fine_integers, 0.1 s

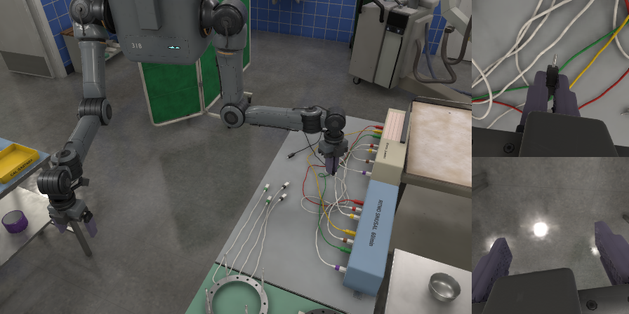R 585 -149 101, 0 0 -100, 0 -100 0, 94. L 144 633 75, 12 8 -99, 54 -84 0, 11. Base. Camera 1197 502 996, -75 -16 -65, -19 98 -3
58476,-14874,10062,-31416,2,2,9400,14406,63316,7465,-29718,-8644,-2050,1126,0,0,0

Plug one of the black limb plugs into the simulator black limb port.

58479,-14862,10063,-31415,9,1,9400,16022,64636,7565,-28856,-10914,-1989,26,-6,-24,0
